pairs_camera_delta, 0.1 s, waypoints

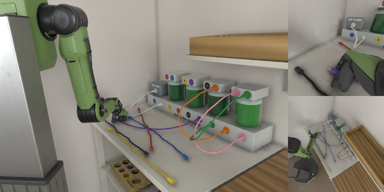R -165 154 1332, -31 76 58, 69 -24 68, 5, tips 17 31 106, 18 60 108, 6 43 74, -10 40 66. Base. Camera 508, -6 -96 -28

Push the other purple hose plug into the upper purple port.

position x=+0 y=+0 z=+0 rotation rx=-0.1 ry=+0.2 rz=-0.1 grip=-5 thumb thumb_x=+2 thumb_y=+18 thumb_z=-9 index index_x=+4 index_y=-18 index_z=-10 middle middle_x=+0 middle_y=+0 middle_z=-3 ring ring_x=+0 ring_y=+0 ring_z=-3 | base forward=+0 left=+0 turn_left=+0.0
